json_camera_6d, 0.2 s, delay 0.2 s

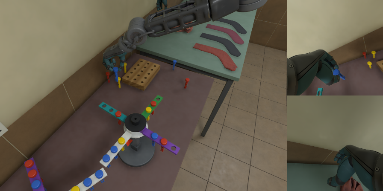R 134 -631 1324, -2 68 73, -54 -63 57, 60, tips 15 9 124, 21 84 125, 4 84 125, -12 85 122. L -123 -122 793, -2 67 74, 98 16 -13, 18, tips 15 -31 124, 24 -64 125, 6 -64 125, -10 -43 56. Base. Camera 797, 2 -67 -74
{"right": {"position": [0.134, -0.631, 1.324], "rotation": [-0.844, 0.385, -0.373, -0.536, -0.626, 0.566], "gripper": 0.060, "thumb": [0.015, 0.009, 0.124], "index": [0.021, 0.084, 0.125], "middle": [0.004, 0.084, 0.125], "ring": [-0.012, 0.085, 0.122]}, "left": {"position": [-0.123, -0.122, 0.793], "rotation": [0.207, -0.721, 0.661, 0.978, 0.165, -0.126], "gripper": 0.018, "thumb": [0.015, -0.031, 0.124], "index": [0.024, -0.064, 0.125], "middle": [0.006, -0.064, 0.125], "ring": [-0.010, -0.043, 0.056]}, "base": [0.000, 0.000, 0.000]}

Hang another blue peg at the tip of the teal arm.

{"right": {"position": [0.134, -0.631, 1.324], "rotation": [-0.844, 0.385, -0.373, -0.536, -0.626, 0.566], "gripper": 0.060, "thumb": [0.015, 0.009, 0.124], "index": [0.021, 0.084, 0.125], "middle": [0.004, 0.085, 0.125], "ring": [-0.013, 0.085, 0.122]}, "left": {"position": [-0.151, -0.062, 0.715], "rotation": [0.120, -0.729, 0.674, 0.993, 0.100, -0.068], "gripper": 0.004, "thumb": [0.016, -0.037, 0.123], "index": [0.024, -0.061, 0.124], "middle": [0.006, -0.060, 0.124], "ring": [-0.010, -0.043, 0.056]}, "base": [0.000, 0.000, 0.000]}
